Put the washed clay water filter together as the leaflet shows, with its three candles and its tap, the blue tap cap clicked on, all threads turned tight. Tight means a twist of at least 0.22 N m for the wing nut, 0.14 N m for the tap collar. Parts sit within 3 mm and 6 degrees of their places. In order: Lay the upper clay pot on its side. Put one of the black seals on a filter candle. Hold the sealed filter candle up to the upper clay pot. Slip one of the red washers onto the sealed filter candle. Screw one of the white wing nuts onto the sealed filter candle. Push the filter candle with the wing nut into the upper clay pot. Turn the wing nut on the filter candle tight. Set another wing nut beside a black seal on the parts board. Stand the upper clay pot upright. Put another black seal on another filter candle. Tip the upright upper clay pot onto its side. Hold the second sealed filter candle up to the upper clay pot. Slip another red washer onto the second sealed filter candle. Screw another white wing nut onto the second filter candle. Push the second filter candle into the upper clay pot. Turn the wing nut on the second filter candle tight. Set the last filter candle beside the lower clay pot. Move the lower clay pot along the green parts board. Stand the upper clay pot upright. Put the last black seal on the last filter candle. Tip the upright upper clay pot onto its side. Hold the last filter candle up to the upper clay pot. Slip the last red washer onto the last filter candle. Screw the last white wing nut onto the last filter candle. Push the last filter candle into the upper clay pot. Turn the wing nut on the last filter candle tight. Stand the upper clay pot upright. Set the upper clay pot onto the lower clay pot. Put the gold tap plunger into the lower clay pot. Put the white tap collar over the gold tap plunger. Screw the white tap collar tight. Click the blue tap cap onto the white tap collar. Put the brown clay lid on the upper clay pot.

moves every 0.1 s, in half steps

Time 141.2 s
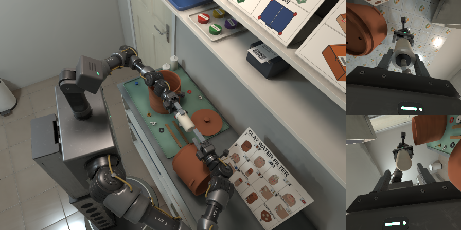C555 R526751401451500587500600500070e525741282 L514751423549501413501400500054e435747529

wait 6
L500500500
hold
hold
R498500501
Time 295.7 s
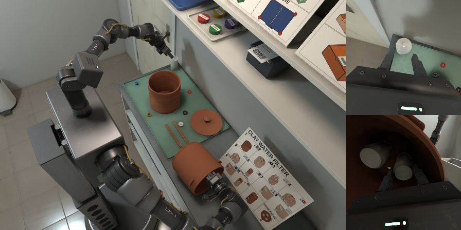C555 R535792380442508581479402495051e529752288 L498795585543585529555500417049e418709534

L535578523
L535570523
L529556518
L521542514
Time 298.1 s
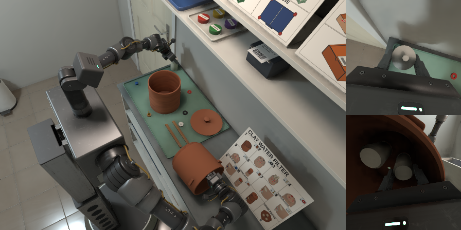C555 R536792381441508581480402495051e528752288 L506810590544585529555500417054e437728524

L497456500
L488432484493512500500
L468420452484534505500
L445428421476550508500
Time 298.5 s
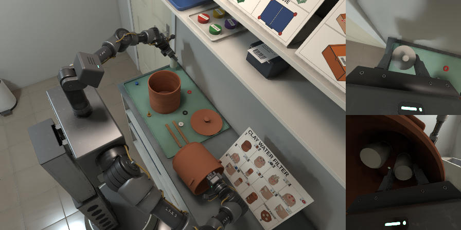C555 R536792381441508581481402496051e529752288 L504799586545587521547497412054e429717530

L431444407476556508500
L420464400481556505500
L418474399486554501500
L413482400492550499500e393480525
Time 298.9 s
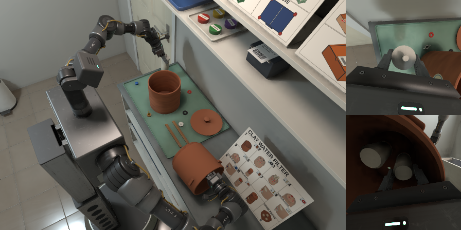C555 R536792381441508581480402495051e528752288 L489791567544590493511486402054e410704537

L416484403495544496500e392496520
L414486405501540494500
L414488407504538492500
L412494406508536491500
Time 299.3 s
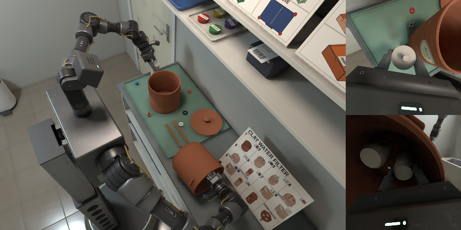C555 R536792381441508581480402496051e529752288 L473788548543588481483487402054e388703539

L414498407511532489500
L420510413510532487500
L430532422510532487500
L452546444507524490500
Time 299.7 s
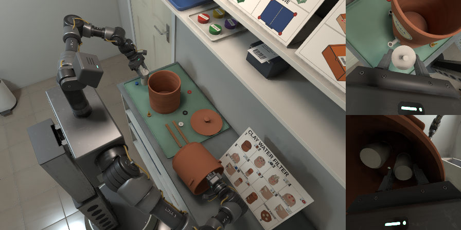C555 R535792381441508581480402495051e529752288 L457790531546586478461498408054e368706538

L475546471504512495500
L493536490
L500524500
L500514500
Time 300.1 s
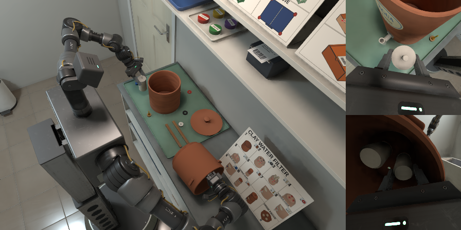C555 R536792381441508581480402496051e528752288 L454798527547585477456500410054e366710537

hold
hold
hold
hold
hold
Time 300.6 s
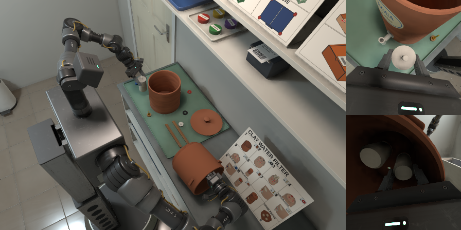C555 R535792381441508581480402496051e528752288 L454799527547585477456500410054e366710537

L500514500
L498530501
L498538501
L500538500
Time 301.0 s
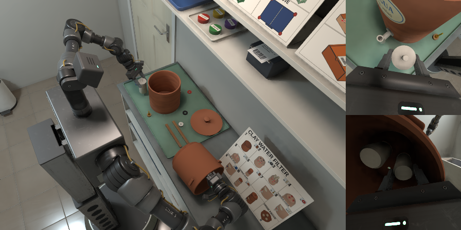C555 R535792381441508581480402496051e528752288 L455805527547585477456500410054e368712538

L499532498
L497526500
hold
L500504500
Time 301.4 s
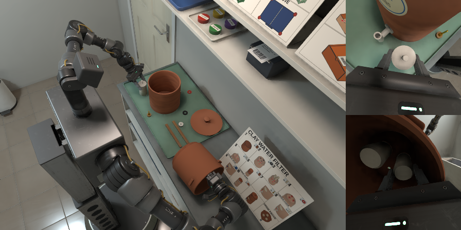C555 R535792381441508581480402496051e528752288 L454809527547585477456500410054e370714538

hold
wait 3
L500502500
L500506500
L499508498
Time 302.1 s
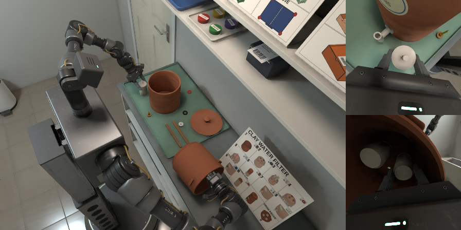C555 R535792381441508581480402496051e528752288 L455810527547585477456500410054e371714538

L500498500
hold
hold
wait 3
L499500498500500500515
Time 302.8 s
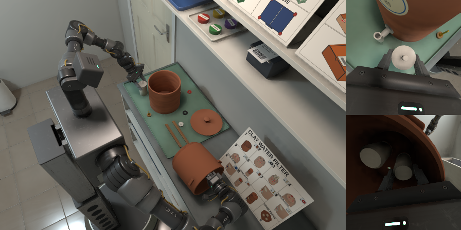C555 R535792381441508581480402496051e528752288 L455810527547585477456500410054e371714538

hold
hold
hold
L498500501
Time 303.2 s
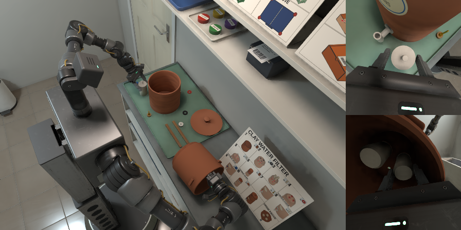C555 R535792381441508581480402496051e528752288 L455810527547585477456500410069e371714538

L488480507
L474454512
L464426515500494507500
L461410515501482517500
